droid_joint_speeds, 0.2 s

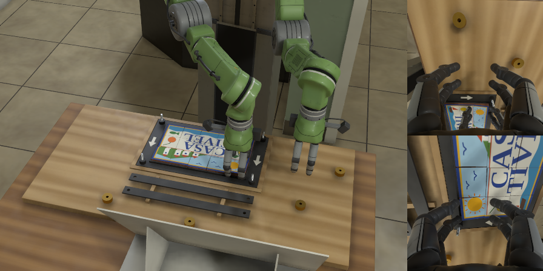R joints -46 31 22 40 142 120 -4, 442 193 46, -9 -1 -100, -98 -16 9, 55, tips 18 -36 146, 18 35 146, -18 36 146, -18 -36 146. L joints 26 -23 54 80 122 145 -76, 397 351 80, 0 0 -100, 99 14 0, 55, tips 19 36 147, 18 -36 147, -18 -36 147, -18 36 147. Torso joints 808. Base. Camera 1375 479 1004, -69 -28 -66, -38 92 1

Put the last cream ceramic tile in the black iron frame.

[-0.02, -0.12, 0.12, 0.10, -0.07, 0.08, -0.02, 0.56, 0.000, 0.000, 0.000, 0.000, 0.000, 0.000, 0.000, 0.000, 0.000, 0.000, 0.000, 0.000, 0.00, 0.01, 0.00, -0.01, 0.00, 0.00, 0.00, 0.56, 0.000, 0.000, 0.000, 0.000, 0.000, 0.000, 0.000, 0.000, 0.000, 0.000, 0.000, 0.000, 0.000, 0.000, 0.000, 0.00]
